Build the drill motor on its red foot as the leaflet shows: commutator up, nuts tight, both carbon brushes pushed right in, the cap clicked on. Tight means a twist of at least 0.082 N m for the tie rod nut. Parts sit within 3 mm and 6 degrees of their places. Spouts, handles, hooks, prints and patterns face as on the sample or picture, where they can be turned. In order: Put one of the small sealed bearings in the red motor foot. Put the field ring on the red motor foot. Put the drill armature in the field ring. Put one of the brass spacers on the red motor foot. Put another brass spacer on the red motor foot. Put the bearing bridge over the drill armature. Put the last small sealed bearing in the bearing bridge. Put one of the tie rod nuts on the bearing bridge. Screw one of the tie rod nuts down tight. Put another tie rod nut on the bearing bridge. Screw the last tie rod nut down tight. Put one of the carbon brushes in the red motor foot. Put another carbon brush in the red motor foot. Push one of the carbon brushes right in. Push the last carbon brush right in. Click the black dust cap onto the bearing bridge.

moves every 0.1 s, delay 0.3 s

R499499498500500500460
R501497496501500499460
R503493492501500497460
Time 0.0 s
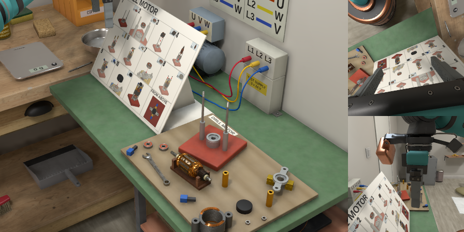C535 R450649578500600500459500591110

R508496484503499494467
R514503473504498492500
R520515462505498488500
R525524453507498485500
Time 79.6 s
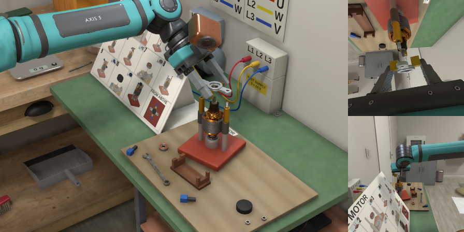C535 R526667514559566454561500580061

R499499499
R499499498500501500500
hold
R500499499
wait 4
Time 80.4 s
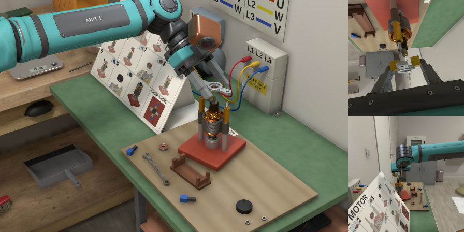C535 R526667513559566454561501579061

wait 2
R499504499
R499510499501499500500
R499514499
R499514499
R499511499
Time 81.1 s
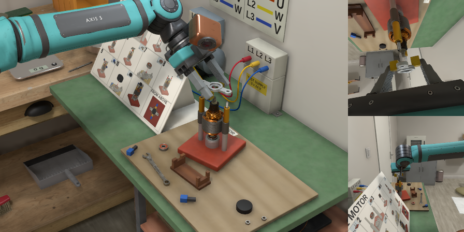C535 R526667513559566454561501579061

R499508499
R499506499
R499504499
hold
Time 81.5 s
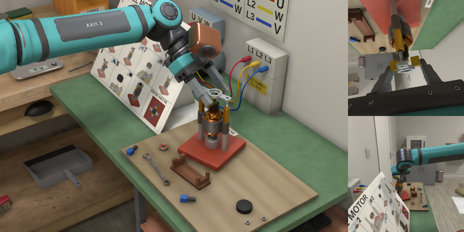C535 R526672513559567455560500580061

R499501500
hold
hold
hold
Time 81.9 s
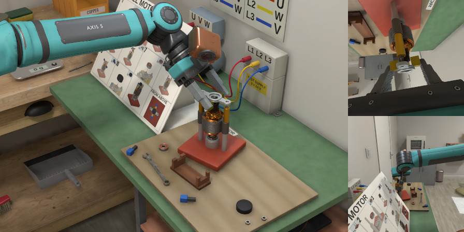C535 R526674513559567455561500580061

R499502499
R499505499
R500507499
R500506499
R499504499
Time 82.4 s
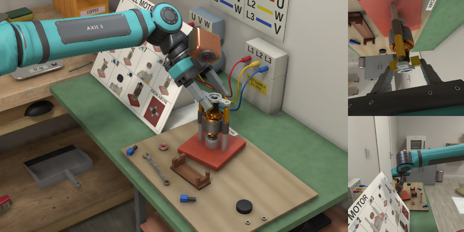C535 R526675513559567455560500580061

hold
hold
hold
R499499499
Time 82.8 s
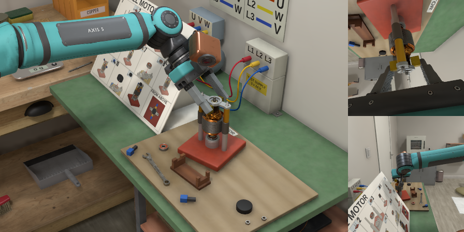C535 R526677513559567455560500580061

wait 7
R499499499500500500510
R499499499500500500507
hold
hold
hold
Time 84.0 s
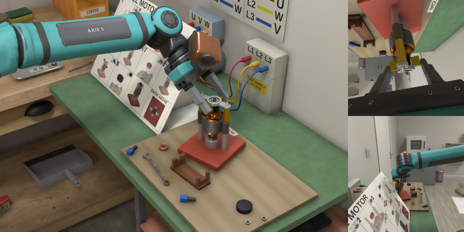C535 R526677513559567455561500580069

hold
R499492500500500501500
R498485500501500502500
R492477501504499505500
R484474501507499509500
R471477501510498512500
R460485502511498514500
